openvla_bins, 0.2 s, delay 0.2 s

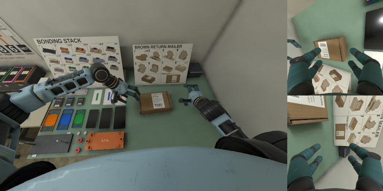R 261 -15 609, -2 -34 94, -1 -94 -34, 69, tips 18 -43 131, 19 42 131, -19 42 131, -19 -42 131. L -67 12 572, 50 48 72, -86 19 47, 69, tips 19 43 131, 19 -42 131, -19 -42 131, -19 43 131. Base. Head -7 59. Camera 1538, 0 -51 -86

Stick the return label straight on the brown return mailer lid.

128 128 128 128 128 128 158 128 128 128 128 128 128 128 128 128 128 128 128 128 128 128 128 128 128 160 128 128 128 128 128 128 128 128 128 128 128 128 128 128 128 128 128
